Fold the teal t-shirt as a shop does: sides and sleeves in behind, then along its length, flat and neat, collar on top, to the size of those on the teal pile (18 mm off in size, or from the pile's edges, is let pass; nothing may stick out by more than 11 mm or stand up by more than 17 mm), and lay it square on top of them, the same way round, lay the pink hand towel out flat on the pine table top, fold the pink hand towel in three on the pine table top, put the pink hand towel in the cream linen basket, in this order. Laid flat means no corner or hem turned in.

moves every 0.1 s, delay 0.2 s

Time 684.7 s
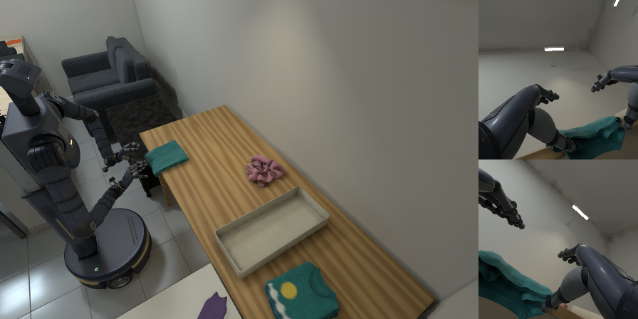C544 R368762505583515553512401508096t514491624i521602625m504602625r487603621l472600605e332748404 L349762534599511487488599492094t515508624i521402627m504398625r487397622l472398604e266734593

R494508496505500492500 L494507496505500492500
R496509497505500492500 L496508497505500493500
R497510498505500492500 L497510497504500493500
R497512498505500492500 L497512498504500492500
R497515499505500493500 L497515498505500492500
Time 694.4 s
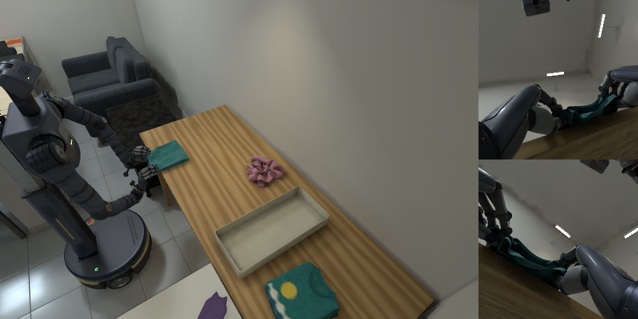C544 R380768513582480553483402489002t517541623i523559626m505557626r488551621l472553609e339753430 L362767542598484486517598512002t516464625i521448626m509448627r488453622l472451609e281739583

R502488501495500508500l500499500 L503489502495500507500
R503488501496500508500 L503489502495500508500
R503488501496500507500 L502489501495500508500
R502488502495499507500 L502489502495500507500
R502488502495499508500 L502488502495500507500
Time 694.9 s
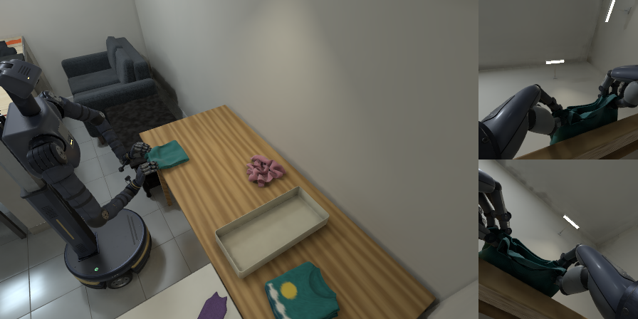C544 R382761514584499554499400499002t517541623i523558626m505557626r488551621l472552609e340750417 L363761543599499487502600501002t516464625i521448626m509448627r488453622l472451609e276733592

R503489501495500508500 L503488502496500508500
R504489502495500507500 L504488502496500508500
R504488503496500507500e496498491 L504489503495500507500
R505488502496500508500 L504489503495500507500
R504489502495500508500 L504488503495500508500
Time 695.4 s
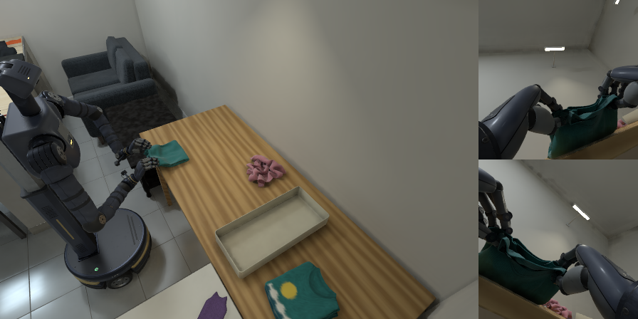C544 R383756516583514554512401508002t517541623i523558626m505557626r488551621l472552609e340749412 L365755544599511487488599493001t516464625i521448626m509448627r488453622l472451609e273729597

R505488503495500507500 L505488503495500508500
R505488503495500507500 L505489503495500507500
R505489503495500508500 L505490503495500507500
R505490503495500508500 L504490503495500508500
R504490503495500507500 L504490503496500508500
